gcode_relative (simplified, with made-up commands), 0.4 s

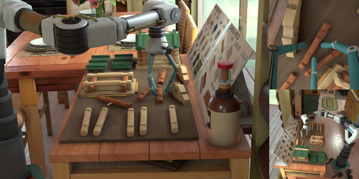R 541 -430 37, 0 0 -100, -91 42 0, 43, tips 0 -29 199, 24 14 199, -24 14 199. Base. Camera -116 -1828 620, 35 87 -35, 92 -39 -4

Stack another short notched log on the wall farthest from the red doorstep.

G91 G1 X-0.2 Y1.0 Z-3.9 A0.2 B0.2 C0.0 S46.4
